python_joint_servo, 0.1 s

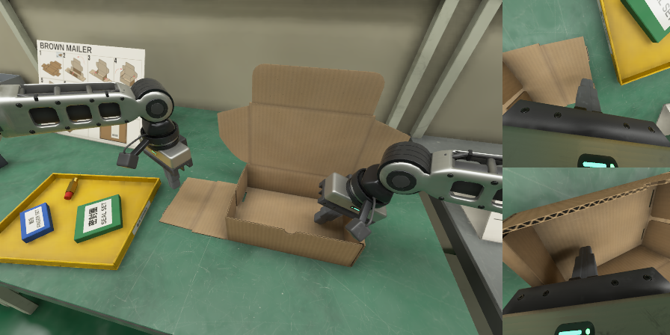R joints 85 42 -101 108 81 -53 70, 442 -72 35, 17 39 -91, 0 92 39, 0. L joints 92 54 -101 100 87 -82 19, 456 272 62, 2 5 -100, 47 88 5, 0. Torso joints 361. Base. Head 11 41. Camera 121 17 442, 74 15 -66, 20 -98 0
right.servo_j([1.478, 0.726, -1.761, 1.885, 1.416, -0.921, 1.216])
right.gripper.move(0.000)
left.servo_j([1.606, 0.941, -1.763, 1.745, 1.514, -1.430, 0.323])
left.gripper.move(0.000)
torso.move(0.361)
base.move(0.000, 0.000, 0.000)
head.move(0.201, 0.722)

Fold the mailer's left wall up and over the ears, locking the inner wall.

right.servo_j([1.451, 0.738, -1.767, 1.880, 1.401, -0.876, 1.198])
left.servo_j([1.582, 0.968, -1.766, 1.714, 1.500, -1.423, 0.433])
